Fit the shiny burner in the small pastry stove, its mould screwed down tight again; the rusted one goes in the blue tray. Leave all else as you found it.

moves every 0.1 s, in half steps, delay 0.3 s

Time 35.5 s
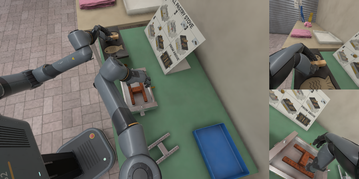C566 R502653323500600500597500525071t517503623i528590625m506591625r483591621e503593228 L465640390568570523532500405011t517466623i525439625m506438625r487446621e366649323

R501552496
R501548496
R499538496
R499532496
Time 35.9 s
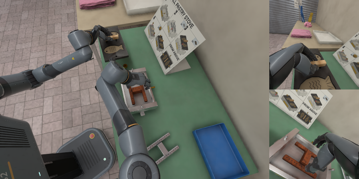C566 R502661323500600500597500525075t516501623i528593625m506593625r483593621e502598228 L465640390568570523532500405011t517466623i525439625m506438625r487446620e366649323

R499522496
R499512498e499500503
R499504498
hold
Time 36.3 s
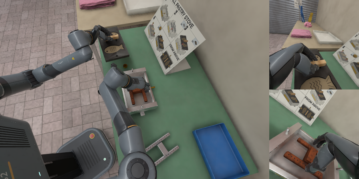C566 R502670323500600500597500525075t516501623i528593625m506593625r483593621e501602229 L465640390568570523532500405011t518466623i525438625m506439625r487447620e366649323

hold
hold
Li498530484r500502500
R499498496
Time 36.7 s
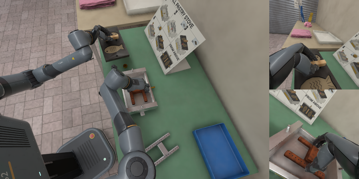C566 R502671323500600500597500525075t516501623i528593625m506593625r483593621e501602229 L465640390568570523532500405011t518466623i525438625m506439625r487447620e366649323

R498496494 Lr500501500
Lr500497501
hold
hold
R500498500t500507500i499495500m500495500r500495500 Lt509456473r500504498
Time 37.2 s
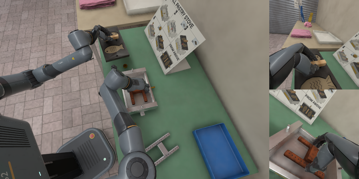C566 R502671322500600500597500525075t516501623i528593625m506593625r483593621e501602229 L465640390568570523532500405011t518466623i525438625m506438625r487446621e366649323

R500500500t500513500i499489500m500489500r501490500
Rt500513500i499488500m500488500r501489500
Rt500512500i499489500m500488500r501489500
Rt501503500i500499500m500499500r500494500 Lr500504498
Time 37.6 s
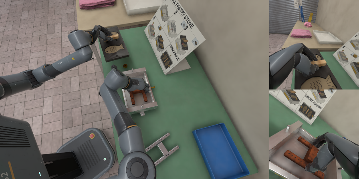C566 R503671323500600500597500525064t516507623i527587625m506588625r484588621e501602229 L465640390568570523532500405011t517466623i525439625m506438625r487446621e366649323

Rt501514499i500494500m500498499
R497498499t502527495i499487498m500495498
Rt503532493i499483497m500491498
Rt503530493i499482497
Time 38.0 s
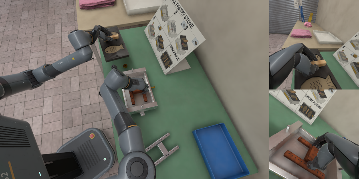C566 R502671323500600500597500525052t517513624i527582625m506582625r485578621e501602229 L465640390568570523532500405011t517466623i525439625m506439625r487446620e366649323

R499496498t504532492i498479497m500487498r500497500
R499492498
R499484498
R499470496
R501454496
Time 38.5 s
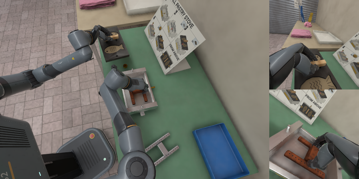C566 R502671323500600500597500525050t516515623i527581625m506582625r485576621e501602229 L465640390568570523532500405011t517466623i525439625m506439625r487446620e366649323

R508436491
R516424484e517464476
R532428469500498500500e524460463
R549440455e528464449
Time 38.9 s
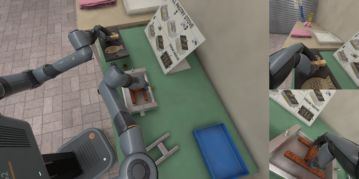C566 R503663322500600500597500525050t516515624i527581625m506582625r485575621e503598228 L465640390568570523532500405011t517466623i525439625m506439625r487446620e366649323

R564460444e528474436
R572476437e526486431
R575488434e522490430
R577494433e518490431
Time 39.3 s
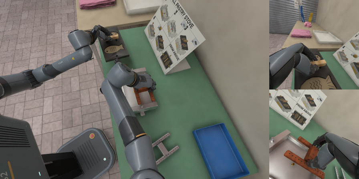C566 R513650314500600500597500526050t516515624i527581625m506582625r485575621e508591217 L465640390568570523532500405011t517466623i525439625m506439625r487446620e366649323

R577496431e514490431
R575498432e510490434
R577494433
R577496431
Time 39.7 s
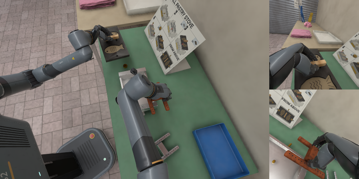C566 R530650300500600500597500526050t516515624i527581625m506582625r485575621e512589202 L465640390568570523532500405011t517466623i525439625m506439625r487446620e366649323

R577496431
R575494434e498492448
R575496434e497490451
R577496431501498497500e494488456
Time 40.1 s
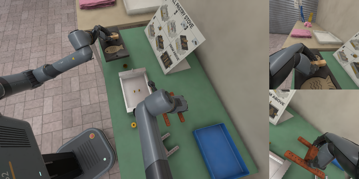C566 R547650287500600500597500526050t516515624i527581625m506582625r485575621e513588189 L465640390568570523532500405011t517466623i525439625m506439625r487446620e366649323

R577496431
R577494433
R575494434
R575496434
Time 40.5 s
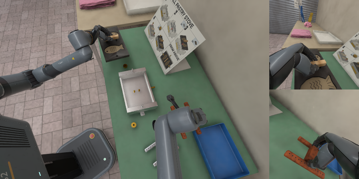C566 R565650273500600500596500527050t516515624i527581625m506582625r485575621e512586179 L465640390568570523532500405011t517466623i525439625m506439625r487446620e366649323

R575496434e495492485
R577496431 Le498500501
R574498435
R572504435 Li497531484m500519490r500503499
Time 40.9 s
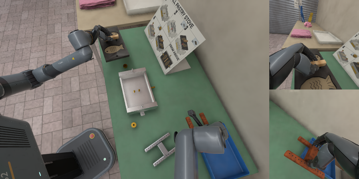C566 R582650259500600500596500527050t516515624i527581625m506582625r485575621e511585174 L465640390568570523532500405011t517466623i525439625m506439625r487446620e366649324

R561524443
R549538455
R529540474 Lt509456473r500501500
R513530488
